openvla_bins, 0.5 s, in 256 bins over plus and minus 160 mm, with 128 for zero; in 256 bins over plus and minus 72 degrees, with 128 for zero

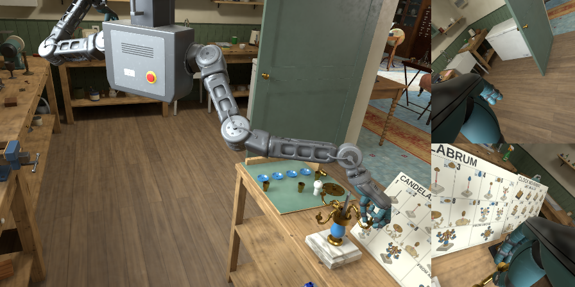R 481 240 994, -6 92 39, 80 28 -53, 12, tips 15 32 124, 24 57 125, 6 62 125, -10 43 56. L -559 -607 1732, -6 89 46, -44 39 -81, 96, tips 15 12 123, 21 -106 124, 4 -106 125, -13 -107 122. Base. Camera 861, 6 -89 -46

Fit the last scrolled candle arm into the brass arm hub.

127 132 130 128 127 129 0 128 128 128 128 128 128 128 128 128 128 128 128 128 128 128 128 128 128 255 128 128 128 128 128 128 128 128 128 128 128 128 128 128 128
